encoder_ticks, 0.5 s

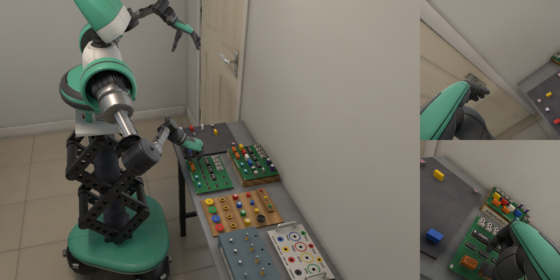R joints 31 68 -73 135 2 -66 85, 350 -185 46, 7 0 -100, 100 -3 7, 9, tips 15 30 123, 16 63 125, 7 44 63, -10 43 57, -22 42 51. L joints 84 68 -50 134 74 -98 59, 399 201 390, 0 0 -100, -100 0 0, 96, tips 15 12 123, 21 -106 124, 4 -106 125, -13 -107 122, -28 -104 102. Torso joints 300. Base. Camera 30 -1479 1119, 23 77 -59, 96 -27 2
2399,2825,1216,3579,2067,1293,3010,9,15,30,123,16,63,125,7,44,63,-10,43,57,-22,42,51,2998,2817,1476,3574,2895,938,2725,96,15,12,123,21,-106,124,4,-106,125,-13,-107,122,-28,-104,102,300,0,0,2048

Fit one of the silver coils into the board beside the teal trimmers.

2504,2555,1205,3440,2124,1155,2940,12,15,28,124,15,66,125,7,44,72,-10,41,65,-22,40,58,2998,2817,1476,3574,2895,939,2725,96,15,12,123,21,-106,124,4,-106,125,-13,-107,122,-28,-104,102,300,0,0,2048
